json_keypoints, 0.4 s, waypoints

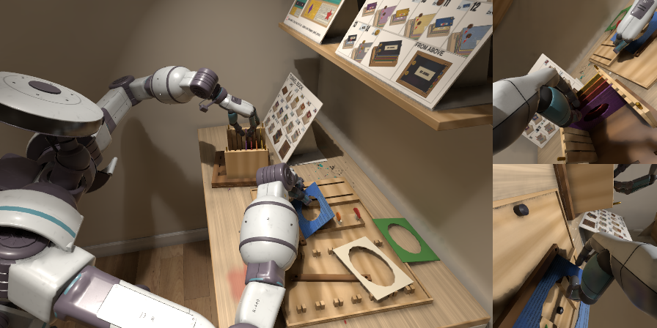R 805 114 55, 71 3 -71, -3 100 1, 15, tips 25 32 134, 26 82 136, 9 54 81. L 648 404 168, 13 20 -97, -97 22 -9, 8, tips 22 -44 153, 30 -72 154, 6 -73 155. Base. Camera 501 -715 746, 11 83 -54, 99 -16 -5
{"right": {"points": [719.9, 110.1, 139.7, 805.5, 96.4, 54.8, 804.3, 131.5, 55.2], "thumb": [24.9, 32.3, 133.6], "index": [25.6, 81.7, 135.9], "middle": [8.6, 53.9, 80.9]}, "left": {"points": [632.1, 380.6, 284.9, 634.3, 407.3, 167.1, 661.9, 401.0, 169.6], "thumb": [21.7, -43.7, 153.0], "index": [29.8, -72.4, 154.4], "middle": [5.9, -72.6, 154.6]}, "base": [0.0, 0.0, 0.000]}

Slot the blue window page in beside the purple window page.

{"right": {"points": [711.4, 110.2, 160.9, 796.7, 104.1, 76.1, 796.0, 124.3, 76.3], "thumb": [24.7, 36.8, 132.1], "index": [26.7, 74.9, 133.2], "middle": [8.6, 55.0, 79.3]}, "left": {"points": [639.6, 378.2, 333.4, 635.3, 401.8, 214.2, 674.1, 394.6, 217.9], "thumb": [21.7, -36.7, 153.0], "index": [29.8, -79.4, 154.4], "middle": [5.9, -79.6, 154.6]}}
